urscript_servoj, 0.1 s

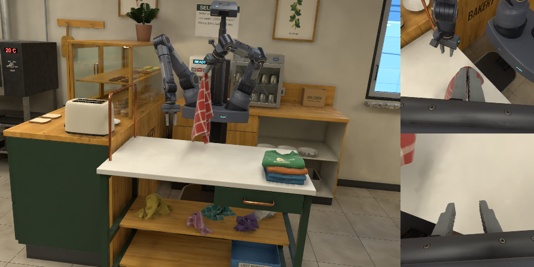R joints 26 29 13 127 -63 17 15, 394 -251 912, 23 12 -97, 46 -89 0, 38. L joints -7 51 46 47 -7 106 -87, 463 -42 1260, -47 -47 -74, -71 71 0, 3. Torso joints 591. Base. Camera 2503 169 1452, -96 -11 -27, -13 99 6
servoj([0.4534, 0.5081, 0.2246, 2.2173, -1.1059, 0.2913, 0.2587]) # right
rq_move(168) # right
servoj([-0.1234, 0.8934, 0.7945, 0.8192, -0.1135, 1.8511, -1.5190]) # left
rq_move(249) # left
set_torso([0.591])
set_base([0.000, 0.000, 0.0000])

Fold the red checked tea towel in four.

servoj([0.3806, 0.5115, 0.1752, 2.2234, -1.1451, 0.2798, 0.3637]) # right
rq_move(175) # right
servoj([-0.0830, 0.8792, 0.7926, 0.8708, -0.1116, 1.8185, -1.5322]) # left
rq_move(242) # left
set_base([0.000, 0.000, -0.0001])
